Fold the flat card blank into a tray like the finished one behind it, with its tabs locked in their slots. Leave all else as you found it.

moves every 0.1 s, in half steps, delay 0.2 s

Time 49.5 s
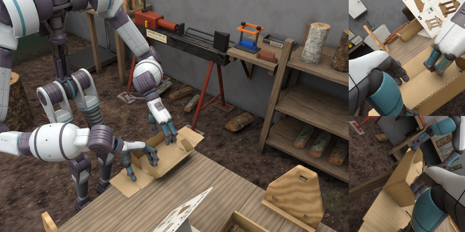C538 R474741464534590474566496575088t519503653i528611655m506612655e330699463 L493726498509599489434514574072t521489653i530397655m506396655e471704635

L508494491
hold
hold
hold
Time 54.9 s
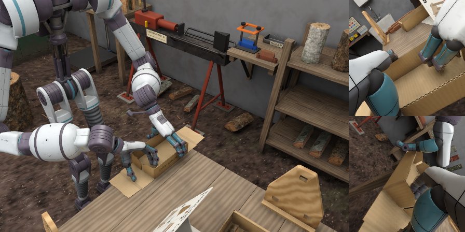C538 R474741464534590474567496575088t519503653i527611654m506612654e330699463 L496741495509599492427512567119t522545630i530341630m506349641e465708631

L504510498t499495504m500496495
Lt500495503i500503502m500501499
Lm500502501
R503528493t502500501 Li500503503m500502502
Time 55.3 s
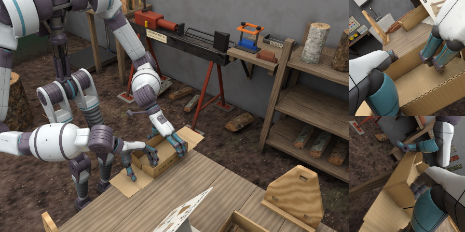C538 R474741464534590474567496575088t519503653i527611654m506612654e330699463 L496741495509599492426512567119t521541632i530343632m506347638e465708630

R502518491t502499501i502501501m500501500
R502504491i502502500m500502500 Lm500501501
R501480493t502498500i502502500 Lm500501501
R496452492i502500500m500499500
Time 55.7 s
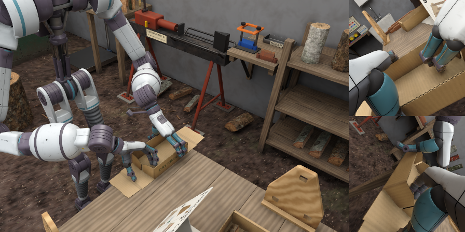C538 R474740463533591474567497574087t520505654i528613655m506613654e330698463 L496741495509599492426512567119t522540633i530344633m506349640e465708631

R486422489t501507500i500494501m500496500e495480478
R470420483497500503500t501516501i500488501m500493500 Lt500498502m500501500
R449442471t500499500i500498500m500499500
R429476463497500500500t500497499i500499499m500498500 Li499502502
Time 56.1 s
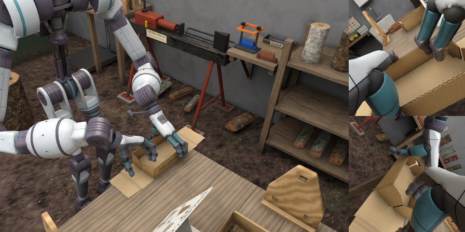C538 R471727461533590473567498575079t522510654i530608655m506610655e329695458 L496740494509599492427512567119t521540633i530345634m506350641e465708631

R414514466494500495500t499497499i500498499m500495500 Lt500498501i499503502m500501501
R407542481487500487500t500504499i500496500m500495500 Lt500497502i499504503
R406566498481500482500i500495500m500495500
R409574514478500477500t500506500i500495500m500495500e367480559 Lm500501501
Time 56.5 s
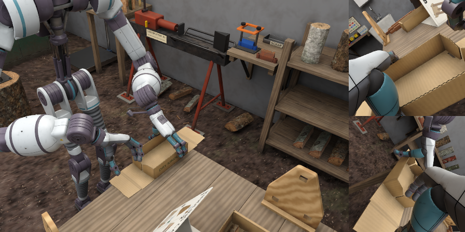C538 R455726454536588468567499574075t521509653i530604654m506605655e310688456 L496740494509599492427512567119t521540634i530345634m506351641e465708631

R415574531478500477500t500505500i500495500m500495500e377484572
R423574541478500477500t500507500i500495500m500494500e394488576
R447582537478500477500t500508500i500495500m500495500e425498570
R469590526479500478500t500505500i500494500m500494500e459510560
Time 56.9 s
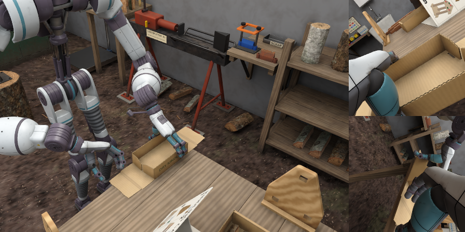C538 R439739459550575456567500575063t521516653i530598655m506600655e285684469 L496740494509599491427512567119t521539635i530345635m506352642e465708631

R494574511485500483500t500506500i500492500m500492500
R503550503490500490500t500508500i500490500m500490500
R506526499t500510500i500495500m500495500
Rt500503500i500496500m500495500
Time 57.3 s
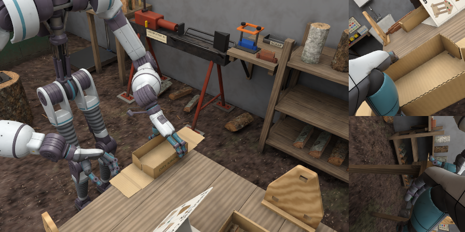C538 R436753462559562448567499575046t522523653i529589655m506590655e280686477 L496740494509599492427512567119t521539635i530345635m506352642e465708631

Rt500503500
Rt500501500m500499500
Rt500509499i500494499m500497499
Rt500502500i500499500m500499500
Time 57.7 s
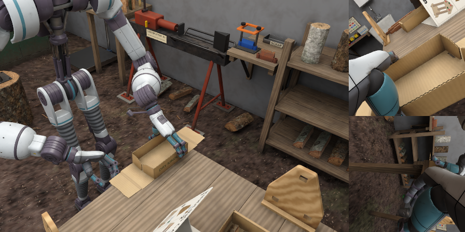C538 R436754462559562448567500575037t522529653i529586655m506586655e281686477 L496740494509599492427512567119t521539635i530345635m506352642e465708631

R508502496t500504499i500497499m500498499
R520502491t500497500i500503500m500501500
R534496484 Lt500499500i500503502m500502501
R540486479
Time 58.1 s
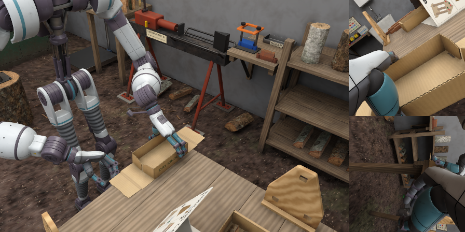C538 R437754461559562448567500575030t522533653i529583654m506584654e282687477 L496740494509599492427512567119t521539635i530345635m506352642e465708631

R534468481i500501501
R520446491503502500500e507504498
R514432499507502501500e503500497
R517430504513500500500e507498488
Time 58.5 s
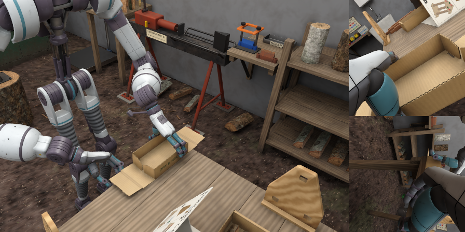C538 R444748458558562448567500574034t522531653i529586655m506585654e287689474 L497740494509599492426512566119t522540634i529344634m506352643e465708631

R528432500514500499500m499500501
R539440496516500500500 Lt500496503m500501500
R547440489518500500500
R548444485521500499500
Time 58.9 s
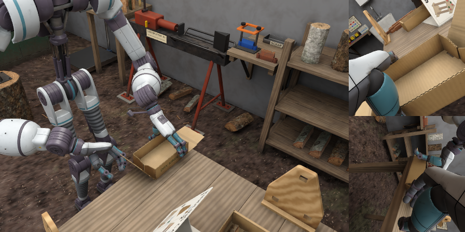C538 R449735458558567454567493574034t522531653i529586655m506585655e290688471 L497740494509599492426512566119t522539634i529344634m506352643e465709630

R548448485524498499500m499501500
R549452488526496500500e550496461
R551456495530496501500 Lt499498501
R555462506533494501500
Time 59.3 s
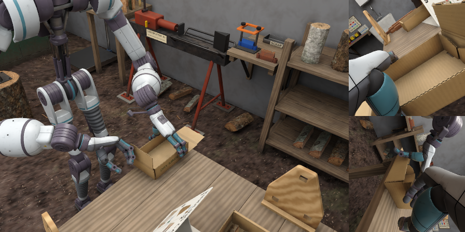C538 R458725456559573466566481573034t522531653i529585655m505585655e299687462 L497740494509599492426512566119t522538635i529344634m506352642e465708631

R553476517529494503500
R549488525520496504500
R541504528513496506500
R537512527509496505500m501500500 Lt500499501
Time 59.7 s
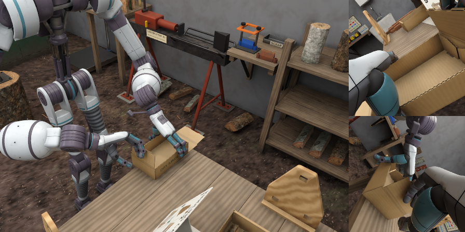C538 R469719460558579482564469570034t522531653i529585655m505585655e311689458 L496740494509599492426512566119t521538635i529344634m506352642e464708631

R533522527504496511500 L500510500t500499500i500502501m500501500
R529530524500496518500i501505501 L500508500t500500499i500499500m500500499
R525536517496496527500i501507501 L501504498t500501499i500499499m500499499
R517538511493496533500 L503502500m500499499
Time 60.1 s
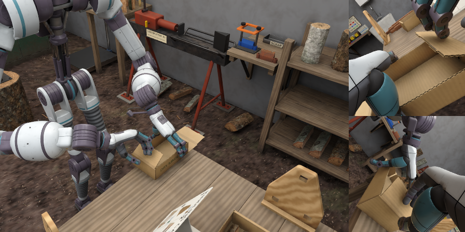C538 R475723465553584487564471571032t522531653i529581654m506585655e321692458 L496740494509599492426512566119t521539634i528343633m506352642e465708631

R510538503490498538500i501505501 L503500500t500501499i500500499m500499499
R506534499486498540500 Lt501500500i501501501m500499500
R503528500483500537500 Lm500503503
R499524502481500533500 L501504498i501500500m500504504
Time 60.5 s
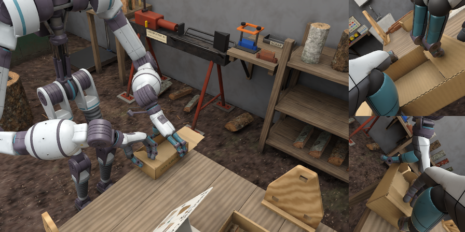C538 R477730466531593482567492574036t522530653i530588655m506585655e334692454 L497740494509599492426512567119t521540633i529342632m506350641e465708631

R495524506479500529500i500498500e549500496 L500506500i501500500m500505504
R492522509478500524500 L499508502500500500500t499498502i500503502m500500499
R488520511478500521500i499497499 L499510502t499495503i500504503m500501499
R488516511478500518500i499497499 L497512500t499495503
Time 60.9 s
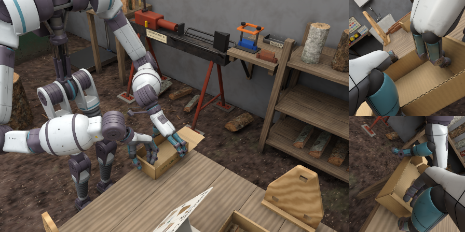C538 R475735467512594469566516573036t522530653i530588655m506585655e344691452 L497740494509599492426512567119t522540633i530342633m506352644e465708631

R492514509483500515500i500496499 Lt500496503i500504503m500503501
R496510505490500510500 L499512502
hold
Ri500497500 Lt501498501
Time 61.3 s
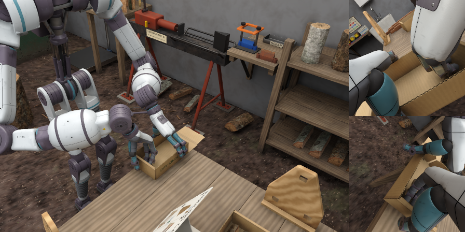C538 R473737468503591458564531570035t522530653i530586654m506585655e348691452 L497740494509599492426512567119t521538635i529343633m505351642e464708631

R500502500
hold
Rt500499501m500499500
Rt500502501i500499500m500495500
Rt500504500i500501500m500494500
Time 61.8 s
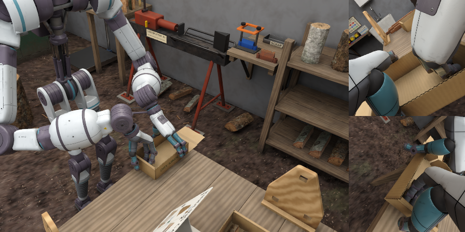C538 R473738468502590457564532570034t522530653i530584655m506585655e349691452 L497740494509599492426512567119t521538635i529343633m506351642e465708631

Rt500506500m500494500 Lt501499501i500505503
Rt500506500m500499500
hold
Rt500505500m500500499
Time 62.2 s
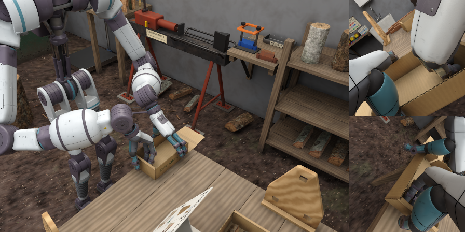C538 R473738468502590457564532570027t522535653i530585655m506581655e349691452 L497740494509599492426512567119t522538635i529343633m506352642e465708631

Rt500505500
Rt500505500
Rt500505500
Rt500505500
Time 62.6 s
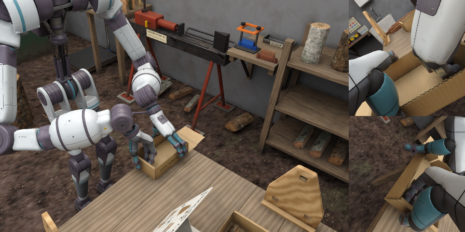C538 R473738468502590457564532570022t522541654i530585655m506582655e349691452 L497740494509599492426512567119t522538635i529343633m506352643e465708631

Rt500506498i500496499m500497499
Rt501516494i500488497m500493497
Rt503526489i500481495m500489496
Rt503527489i500483495
Rt502526489m500494498
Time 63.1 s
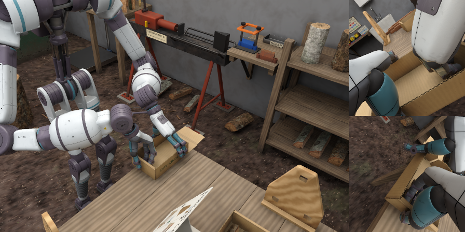C538 R472738467502590457564532570013t522545653i530580653m506578653e348691452 L497740494509599492426512567119t522539635i529344633m506352643e465708631

Rt502524490
hold
Lm500504502
hold
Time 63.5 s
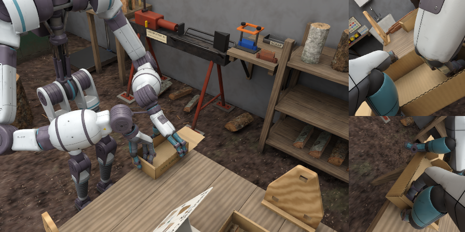C538 R472738467502590457564532570005t523549651i530575652m506574652e348691452 L497740494509599492426512567119t521539635i529344634m505352643e465708631

Rm501495499
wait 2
Rm500495498 L497510500t501499501i500502502m500502501
Ri499491497 L497508500t500499500i500501500m500501500
L497500500t500500499i500500499m500500499e506498499
L497488500t500501499i500500499m500499499e510496498
L498460499t501501499i500499499e513494493
Rt501521492i500491498m500494498 L500436500500502500500t500502499i500498499m500499499e519490490
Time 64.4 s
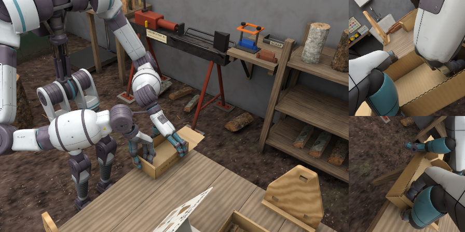C538 R472738468502590457564532570005t522549651i529575652m506574652e348692452 L497740495509599492426512567119t521539634i529343633m505351642e466708631

Rt500515495i500494499m500495498 L500428500500510500500t500504496i500498498m500496496e531484494
R497504500499500502500t501516494i500493498 L500442500502518501500t500505496i501498499m501492493e542478503
Rt501514495i500493498 L501464498502528501500i501499499m501490491
L501478496502536501500t501498502i501501502m501503503
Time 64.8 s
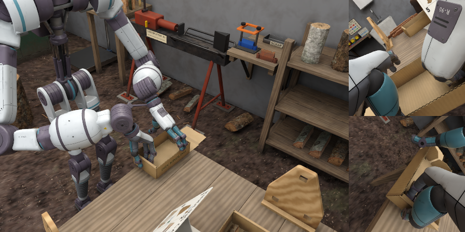C538 R473737468502590457564532570005t522550652i529577653m506575653e349691452 L496728495509599491429512570119t521542632i529342631m505349640e471705630

L501490496503542503500t501493507i500505505m500510508
Rt500516494m500494498 L503490493502542504500t500490510i500508508m500513511
L503492490502542504500t500488509i500510509m500511508
L503492487502540504500t500488508i500511509m500510507
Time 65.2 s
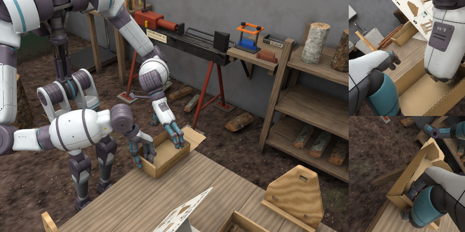C538 R473737468502590457563532570005t522550652i529576653m506575653e349691452 L496723494506599491450511586119t522540635i530344634m506350641e482698634

L503492484500540503500t500491506i500512509m500511507
L502492481499542504500i500512508m500511507
L502492481502542504500t500497502i500512508m500506504
L502494478502542504500t500498501i500511507m500505503
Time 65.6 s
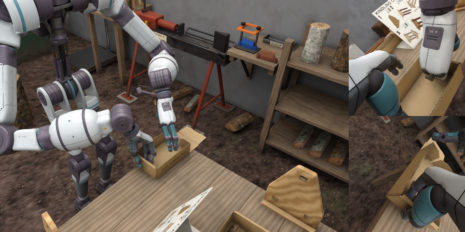C538 R473738468502590457563532570005t522550652i529576653m505574653e349691452 L497721491502600491476509597119t521526645i530357646m506363651e492690633

L500496474502540504500t500496502i500511505m500505501
Rt500515494m501493497 L499496473502540504500t500493504i500507503m500506501
L497496472502542504500t500491505i500504501m500505500
L497496472500542503500t500490505i500502501m500505500
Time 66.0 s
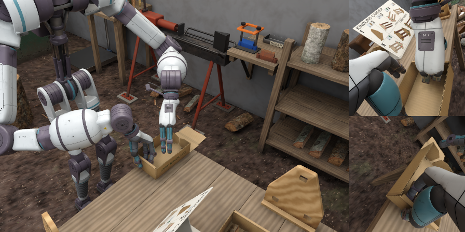C538 R473738468502590457563532570005t522550652i529576653m505574653e349691452 L496720486498600493505507600119t521522647i530371654m506371654e500683627

L496498473500540503500t500489504i500505501
L494498472502540504500t500497501m500502500
L494498472502540504500t500501500i500501500
L494498472503540503500t500499500i500500499
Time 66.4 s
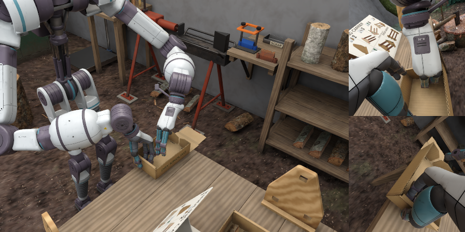C538 R473738468502590457563532570005t522550652i529576653m506574653e349691452 L496719481495600494534507594114t521511653i529376655m506376655e505679618

L493508477502532501500t500497501i500499500
Rt500517494i500492498m500492496 L492516478502522501500t500492502i500503501m500502500
Rt499515494i500493498 L490526487502512501500t500498500i501500500m500501500
Rt500516494i500492498 L491522492t500499500i500501500
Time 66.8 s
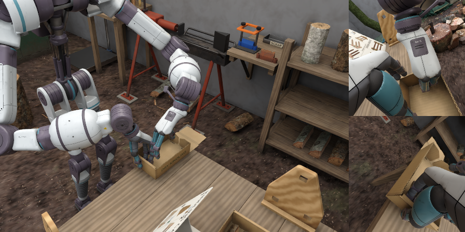C538 R473738468502590457563532570005t522550652i529576653m506574653e349691452 L494720476493600497556507583113t521509653i529376655m506376654e506677607

Rt500515494i500493498 L497516497t500495501i500504500m500502500
Rt500517494 L500506500t500501500i500499500m500499500
Rt500515494
Lt500503499
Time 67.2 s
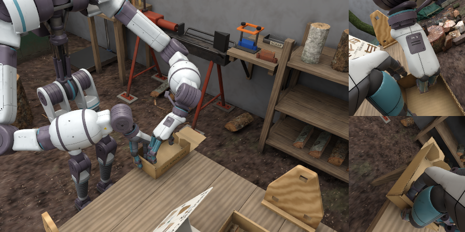C538 R473738468502590457563532570005t522549652i529576653m505574652e349691452 L493723474492600498559506580105t521504654i530380655m506378654e505678605

hold
hold
hold
hold
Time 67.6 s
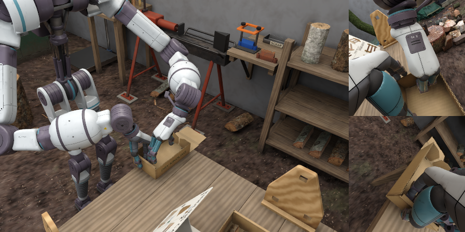C538 R473738468502590457563532570005t522549652i529576653m505574652e349691452 L493723474492600498559506581110t521507653i530376655m506377654e505678605

L499498502
L497498503
hold
hold
hold
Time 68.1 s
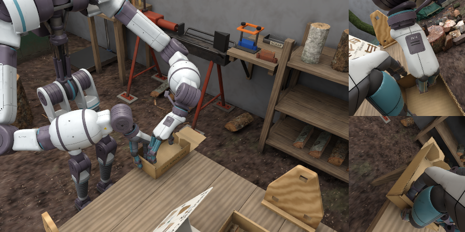C538 R473738468502590457563532570005t522549652i529576653m505574652e349691452 L492723475492600498559506581110t521507653i530376655m506377654e505678606

Rt499513495i500495499 L498506499
Rt498511496i500496499m501494497 L497514497
R500502500t498509497i500497500m501495498 L498524499
Rt498508497i500498500 L502530501
R500504500t498510497 L502532504
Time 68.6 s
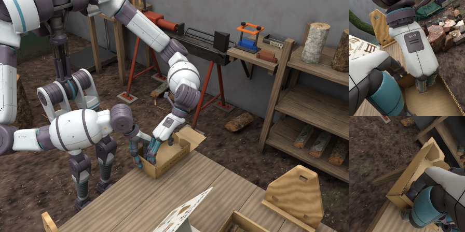C538 R473738468502590457563532570006t522549652i529576653m506574652e349691452 L492726475492600498559506581110t521507653i530376655m506377654e505679606

R500506500t498508497m500496498 L501538506
Rt499509497 L501540506i499503500
R503506500t500511496 L500538503
Rt501514496i500496499 Li500508501
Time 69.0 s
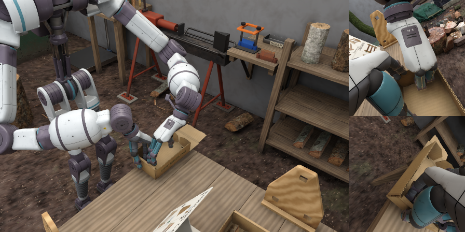C538 R472738468502590457564532570008t521547653i529577654m506574652e348691452 L493728475490599495559510580113t521507653i530371654m506377654e504680607

Rm500496499 L498530499i500512503
Li500514503
Li499515504
Li499517504
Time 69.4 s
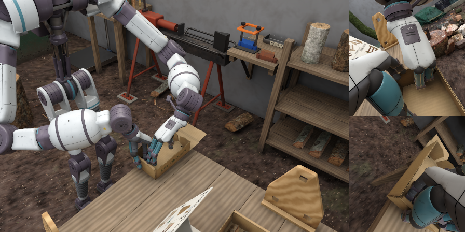C538 R472738468503590457564532570007t520547653i529576654m506573652e348691452 L493729475488599492558514580114t521507653i530369652m506377654e502682609

Li499517504
Li499518504
R503502497500500500500 Li500518504
Li500519504
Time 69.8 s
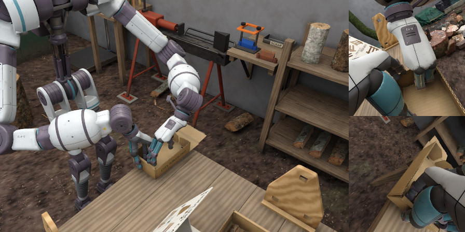C538 R472738468503590457564532570007t520548653i529576654m506573652e348692452 L492729475487599492558514580112t521507653i530372653m506377654e502682609

Li500519504
Li499520504
R503502497500500500500
Rt503512496m501494498 Li499520503
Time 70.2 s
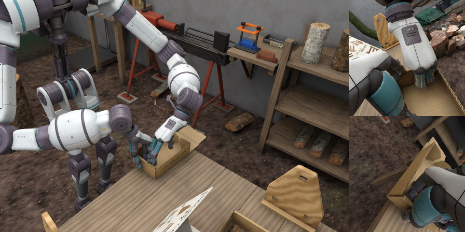C538 R472738468503590457564531571006t520548652i529577654m506574652e348692452 L492728475487599491558515580111t521507653i530374654m506377654e502682608

hold
hold
R503504500499500502500t502510497m500495498 L499524504i499520503
Rt500504499i500499500m500498499 L502512507
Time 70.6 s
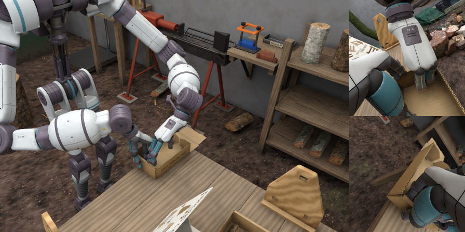C538 R472738468503590457564531571006t521549652i529577654m506574653e348692452 L492728475487599491558515580110t521507653i530376654m506377654e502682608

R503500500t500499500i500501500m500501500 L504490511i500519503
R501494498499502502500 L509466518t500498500i501512502m500502500
R501480498t500499500i500501500m500501500 L519448534t500497501i501498500m500501500
R502464501i500501500m500501500 L523442547t500491501i501492499m500504500
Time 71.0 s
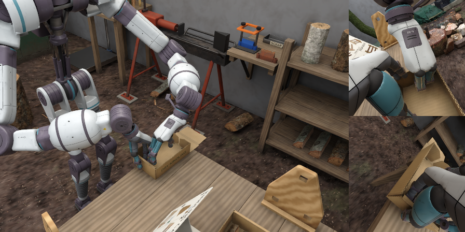C538 R472738468503590457564532570009t521547653i529578654m506574652e348692452 L493725477490599496559509581102t521507653i529392657m506377654e505680609

R500452503t500498500i500503500m500503500 L528460561501500496500t500499500i500492498m500501500
R500446503502502501500t500491500i500507500m500508501 L526474560499502494500t500498499i500498498m500504500
R502450501504510498500t500485500i500510500m500512501 L527490553498502493500t500500499i500500499m500505500
R503466505507520495500t501487500m500509501 L523500542496502492500t500496500i500504500m500507500
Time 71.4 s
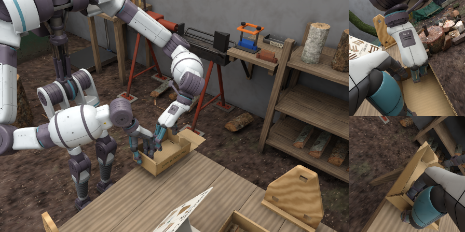C538 R473730468503590456564532570012t521545653i529579654m506577653e350690451 L498716486494600496559507581100t521502654i530382655m506379654e508675616

R505484507506528492500i500504500m500504501 L522508536495502491500t500496500i500505500
R508494509508534491500i500500501m500500501 L522506533494502488500t500494500i500506500m500505500
R510498510509538489500i500498501m500498501 L522506536494502488500t500492500m500505500
R510500510510538488500i500497500 L521508538493502489500t500496500i500505500m500506500
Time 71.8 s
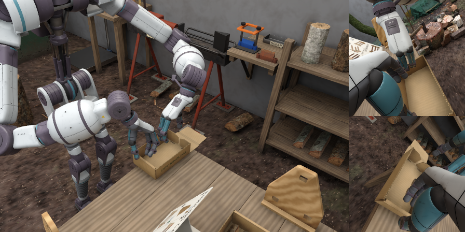C538 R474723469500592461577525558036t521531653i529588654m506587654e350691452 L504715495502600492561505579090t522497654i530387655m506387654e509672628

R508498509510538488500 L522508536493502489500t500495500i500504500m500505500
R508498509510538488500 L522506533494502488500t500496500i500506500m500506500
R508498509509538489500 L522506533494502488500t500493500i500507500m500505500
R508502509507538488500 L521506535493502489500t500491500m500506500
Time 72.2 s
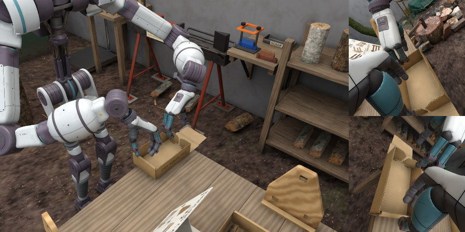C538 R476722471498595468592514536034t521531653i529585654m506585655e348697459 L509716502510599487562504578078t522491654i530392655m506394654e509670638

R508498509507538488500 L522506536493502489500t500490500i500507500m500505500
R507500511509538489500e497534554 L522508536493502489500t500491500i500506500m500506500
R508498509509538489500e500534557 L523506535494502488500t500492500i500508500m500505500
R508500509507538488500 L521506535494502488500t500497500m500506500
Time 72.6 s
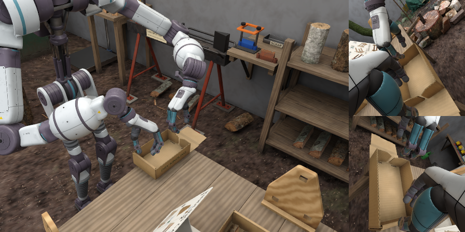C538 R478721473498597475599505510034t521531653i529585654m506585655e348704469 L514716509518597482563503577060t522481654i529401655m506400655e507668647

R508500509507538488500 L521506535494502488500t500498500i500505500m500505500
R507498511507538488500 L521506535493502489500t500497500i500505500m500506500
R508498509509536489500 L517506530495502491500i500505500m500505500
R507498511509536489500 L515504523495502493500t500496500i500505500m500505500
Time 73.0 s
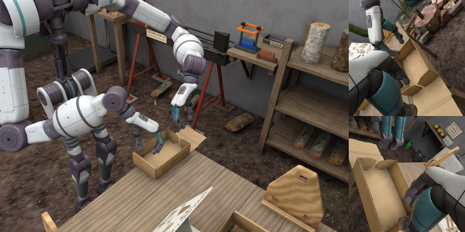C538 R480720475500598482598497483034t521531653i529585654m506585655e349710480 L519717516525594478565501576049t522476654i529408655m506407655e506664656

R508498509509538489500 L508504512498502496500t500495500i500505500m500505500
R506500508507538488500 Lt500495500m500504500
R506498508507538488500 Lt500494498i500504499m500502499
R507500511508536491500e511512540 Lt501488497i500509498m500504499
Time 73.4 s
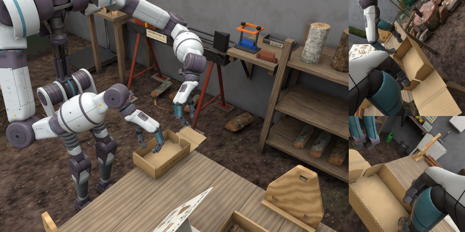C538 R482719477505599488590491457034t521531653i529585654m506585655e351715493 L521718519528593475566500575037t522471654i529414655m506413655e505663660

R507498511506532492500e510502510 Lt499500500i501500500m499501500
R505498507503524493500e507502503 Lt499503501
R503502503504514495500e504504508 L500502500i500495501m500499501e503494503
R500502503501506498500
